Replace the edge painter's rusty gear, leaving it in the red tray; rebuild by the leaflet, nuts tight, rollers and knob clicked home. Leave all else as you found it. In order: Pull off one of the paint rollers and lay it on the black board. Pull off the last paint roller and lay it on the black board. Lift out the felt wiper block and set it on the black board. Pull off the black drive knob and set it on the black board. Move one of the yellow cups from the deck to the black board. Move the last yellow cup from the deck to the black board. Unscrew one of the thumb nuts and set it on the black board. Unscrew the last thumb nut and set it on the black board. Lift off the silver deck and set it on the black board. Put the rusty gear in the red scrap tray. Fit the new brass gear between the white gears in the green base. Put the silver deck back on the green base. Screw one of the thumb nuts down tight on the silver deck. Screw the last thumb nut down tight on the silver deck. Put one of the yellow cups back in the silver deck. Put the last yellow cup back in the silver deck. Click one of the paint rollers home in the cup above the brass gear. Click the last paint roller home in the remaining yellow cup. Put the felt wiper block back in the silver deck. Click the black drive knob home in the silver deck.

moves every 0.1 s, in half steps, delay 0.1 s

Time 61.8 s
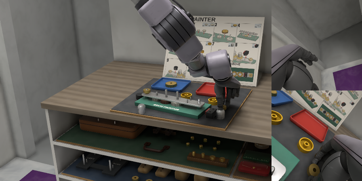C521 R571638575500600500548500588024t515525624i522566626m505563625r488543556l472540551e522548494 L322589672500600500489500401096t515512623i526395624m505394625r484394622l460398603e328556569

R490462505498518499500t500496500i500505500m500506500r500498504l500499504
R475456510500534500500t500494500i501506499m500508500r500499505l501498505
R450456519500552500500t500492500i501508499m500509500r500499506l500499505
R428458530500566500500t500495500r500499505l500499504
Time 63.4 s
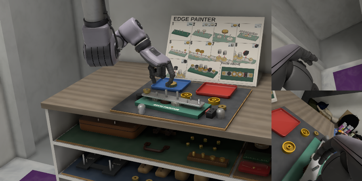C521 R513621599501600501578500438045t515517624i523577625m505577625r489540566l473538559e467568539 L322589672500600500489500401096t515512623i526395624m505394625r484394622l460398603e328556569

R451510522497554501500
R466512515499542502500
R483510506499522502500
R495502502499508502500
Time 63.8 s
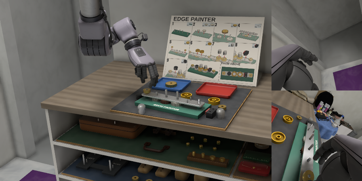C521 R504622603501600500553499415045t515517624i523577625m505577625r489540566l473538559e466565548 L322589672500600500489500401096t515512623i526395624m505394625r484394622l460398603e328556569

hold
R500500500
hold
hold
hold
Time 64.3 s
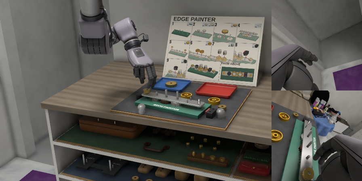C521 R504623603500600500550500413045t515517624i523577625m505577625r489540566l473538559e466565549 L322589672500600500489500401096t515512623i526395624m505394625r484394622l460398603e328556569

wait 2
R499514502t500503500i500497500m500497500
R499526504t500505500i500496500m500495500
R499530502i500496500
R500526500t500504500i500496500m500496500
